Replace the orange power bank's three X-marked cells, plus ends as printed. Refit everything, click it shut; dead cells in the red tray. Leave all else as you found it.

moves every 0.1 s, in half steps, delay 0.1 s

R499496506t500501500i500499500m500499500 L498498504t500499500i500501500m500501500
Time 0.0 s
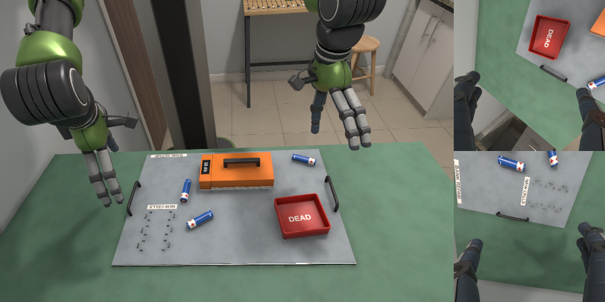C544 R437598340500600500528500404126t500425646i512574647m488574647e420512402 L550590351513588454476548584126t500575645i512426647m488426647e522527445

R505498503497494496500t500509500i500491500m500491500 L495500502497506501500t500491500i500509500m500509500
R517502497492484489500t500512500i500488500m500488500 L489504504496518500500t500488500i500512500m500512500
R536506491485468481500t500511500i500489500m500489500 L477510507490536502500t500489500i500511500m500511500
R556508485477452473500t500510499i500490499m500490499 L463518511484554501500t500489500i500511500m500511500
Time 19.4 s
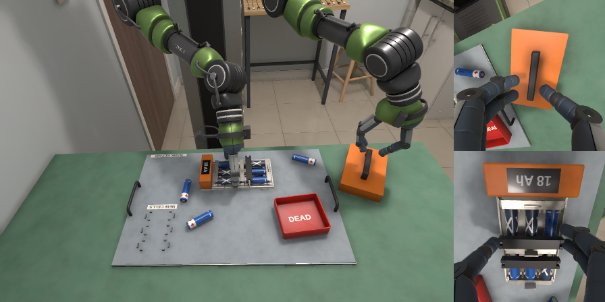C544 R497632369499600500491500600082t500451646i512547648m488553647e438549445 L585618368487599506589515457027t500523646i512478646m488478646e537551449

Rt500516498i500492499m500478499
Rt500516498i500493499m500476499
Rt500512499i500498499m500480499
Rt500508500i500503500m500483500
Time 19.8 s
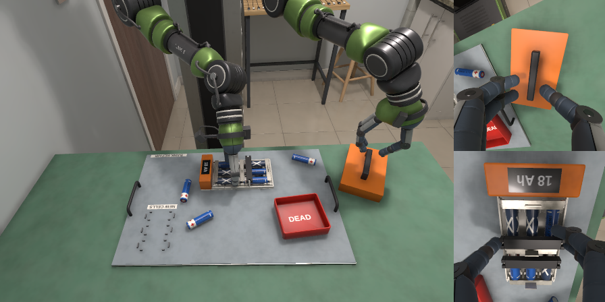C544 R498632368499600500491500600075t500453645i512537647m488554646e438549445 L585619368487599506589515457027t500523646i512478646m488478646e537551449

Rt500505500i500506500m500486500
R498494502t500503500i500508500m500488500
R498480502t500502500i500507500m500490500
R493464503498504500500t500504500m500490500
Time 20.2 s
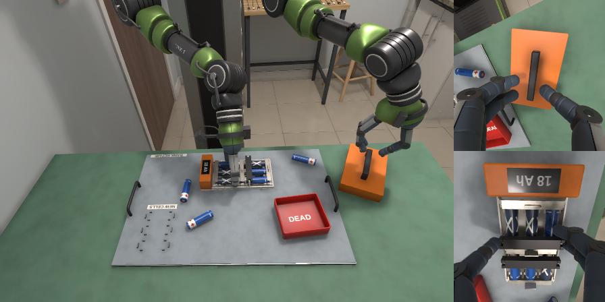C544 R497631369499600500491500600080t500451645i512542646m488553646e438549445 L585619368487599506589515457027t500523646i512478646m488478646e537551449

R478456511498514500500t500509500i500499500m500486500
R452458521498530500500t500515500i500493500m500483500
R416470536500552500500t500518499i500491500m500480500
R386484546500572498500
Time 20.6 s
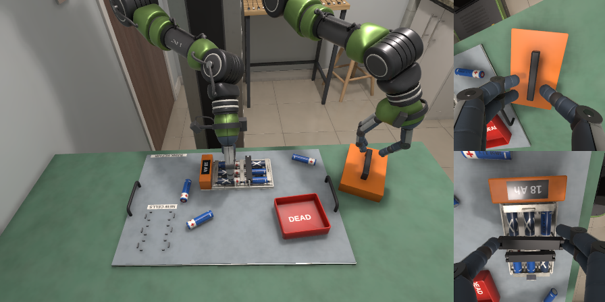C544 R492624371500600499502501600078t500451645i512541646m488552646e432551450 L585619368487599506589515457027t500523646i512478646m488478646e537551449

R367502553500584500500t500513500i500499500m500483500
R367520553500584500500t500508500i500504500m500485500
R390544544500570502500t500505500i500506500m500487500
R422562533500550502500t500503500i500506500m500488500
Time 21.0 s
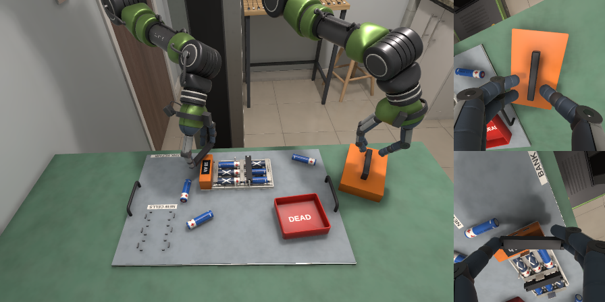C544 R470625380501600500549500587077t500452645i512539646m488554646e423552460 L585618368487599506589515457027t500523646i512478646m488478646e537551449

R457564520500528502500t500502500i500505500m500489500
R480554509t500504500
R493532503t500509500i500499500m500487500
Rt500514500i500494500m500484500
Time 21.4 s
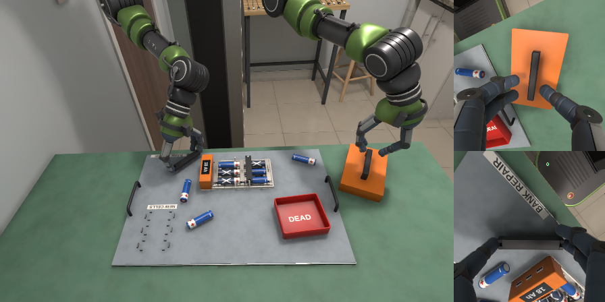C544 R462636383500600500563500577081t500450645i512544647m488552646e423552460 L585619368487599506589515457027t500523646i512478646m488478646e537551449

Rt500517500i500492500m500482500
Rt500515500i500494500
Rt500512500i500499500m500484500
Rt500506500i500502500m500489500
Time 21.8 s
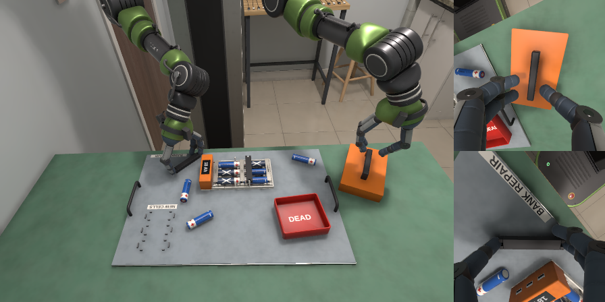C544 R462637383500600500563501577077t500452645i512539647m488554646e423552460 L585618368487599506589515457027t500523646i512478646m488478646e537551449

Rt500502500i500501500m500497500
Rt500499500i500501500m500501500
Rt500498500i500503500m500501500
Rt500496500i500504500m500502500
Rt500495500i500506500m500504500
Rt500489500i500518500m500510500
Rt500492500i500516500m500506501
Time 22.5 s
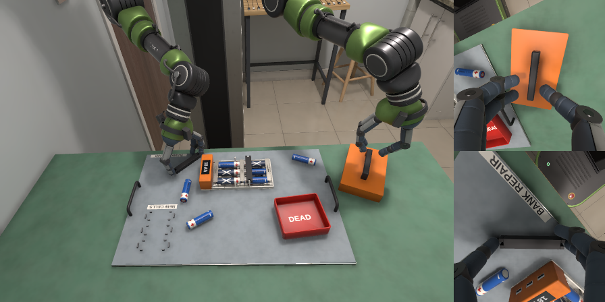C544 R462637383500600500563501578084t500448645i512542647m488557646e423552460 L585618368487599506589515457027t500523646i512478646m488478646e537551449

Ri500512500m500501501
Rt500499500m500495500
R500494502
R500480502
